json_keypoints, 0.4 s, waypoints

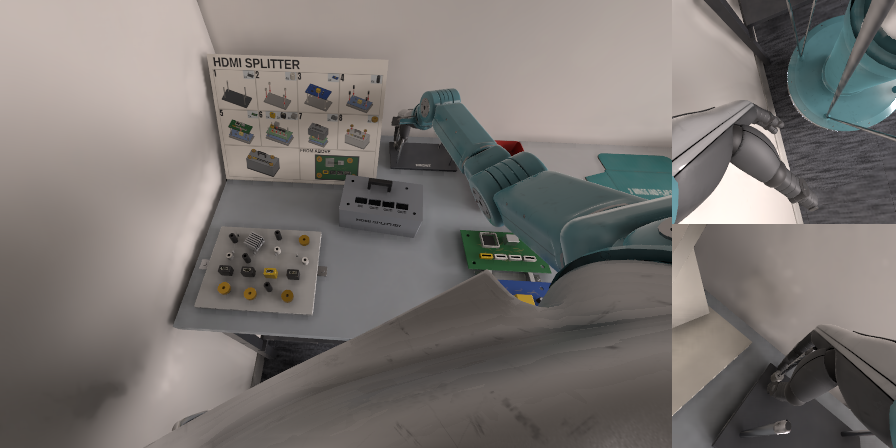R 612 -477 875, 6 13 -99, 91 -41 0, 10, tips 15 30 124, 15 65 125, 7 45 64. L -22 257 596, -71 0 -70, -70 3 71, 96, tips 15 12 123, 21 -106 124, 4 -106 125. Base. Head -26 57. Camera 106 -30 1430, 49 -23 -84, -43 -90 0
{"right": {"points": [605.0, -491.8, 993.7, 598.3, -470.5, 874.8, 625.9, -482.9, 874.9], "thumb": [15.0, 29.6, 124.3], "index": [15.0, 64.7, 125.3], "middle": [6.5, 45.0, 63.7]}, "left": {"points": [63.2, 256.9, 680.0, -62.9, 258.2, 636.9, 18.6, 254.9, 554.4], "thumb": [15.1, 12.0, 123.1], "index": [21.2, -105.7, 124.2], "middle": [4.1, -106.2, 125.3]}, "base": [0.0, 0.0, 0.000], "head": [-0.445, 1.001]}

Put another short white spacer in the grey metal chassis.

{"right": {"points": [605.0, -491.9, 1003.7, 597.8, -470.3, 884.8, 626.5, -483.2, 884.9], "thumb": [15.1, 27.8, 124.3], "index": [14.7, 66.0, 125.3], "middle": [6.5, 43.7, 72.1]}, "base": [-0.1, -0.1, 0.000], "head": [-0.443, 1.001]}
